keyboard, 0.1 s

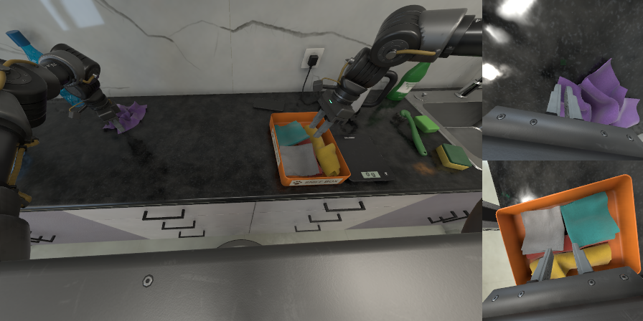R 260 406 403, -27 96 -7, -6 6 100, 37. L -528 506 512, -2 100 4, -63 -4 78, 9. Base. Head -3 56. Camera 522, 0 83 56, 100 0 0

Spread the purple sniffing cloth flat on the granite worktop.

L> f2
